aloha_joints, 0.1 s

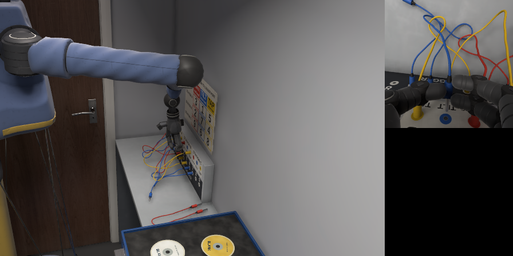R joints 88 32 -114 104 -67 -13 79, 722 -158 165, 9 -6 -99, 14 99 -4, 6, tips 0 -15 158, 15 13 160, -15 14 160. Torso joints 946. Base. Camera -64 -1661 1144, 45 77 -45, 88 -48 6
[1.544, 0.556, -1.997, 1.818, -1.176, -0.233, 1.382, 0.04, 0.000, -0.015, 0.158, 0.015, 0.013, 0.160, -0.015, 0.014, 0.160, 0.946, 0.000, 0.000, 0.000]

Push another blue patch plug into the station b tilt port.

[1.544, 0.556, -1.997, 1.818, -1.176, -0.233, 1.381, 0.00, 0.000, -0.007, 0.153, 0.015, 0.008, 0.157, -0.015, 0.005, 0.156, 0.946, 0.000, 0.000, 0.000]
